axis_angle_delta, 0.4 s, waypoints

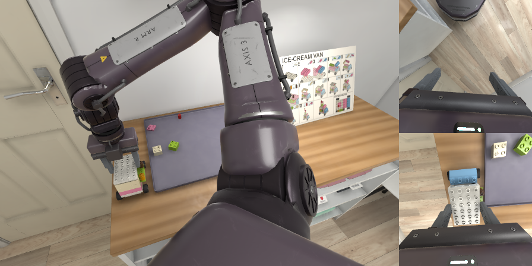R 435 -266 107, 0 1 -100, -71 -70 -1, 63. L 504 90 140, 0 0 -100, 0 100 0, 110. Base. Head -63 43. Camera 93 -74 545, 33 -65 -68, -89 -45 0

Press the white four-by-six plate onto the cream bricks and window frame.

right position: 0.0 0.0 -0.2; rotation: -0.34 0.94 0.01 0.5; gripper: 7.8
left position: 0.0 0.0 0.0
base: 0.0 0.0 0.0
